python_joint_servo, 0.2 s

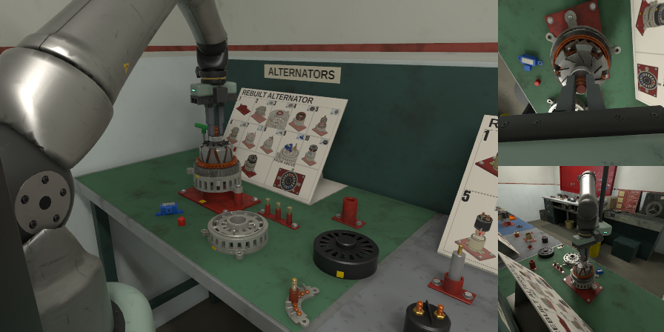R joints 36 49 16 64 -12 69 -37, 618 -309 196, 0 0 -100, 27 -96 0, 14. Torso joints 545. Base. Camera -272 -118 404, 90 -29 -32, -31 -95 -1
arm.servo_j([0.634, 0.848, 0.271, 1.123, -0.215, 1.197, -0.649])
arm.gripper.move(0.014)
torso.move(0.545)
base.move(0.000, 0.000, 0.000)

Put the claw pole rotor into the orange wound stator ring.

arm.servo_j([0.634, 0.845, 0.270, 1.127, -0.215, 1.194, -0.649])
arm.gripper.move(0.000)
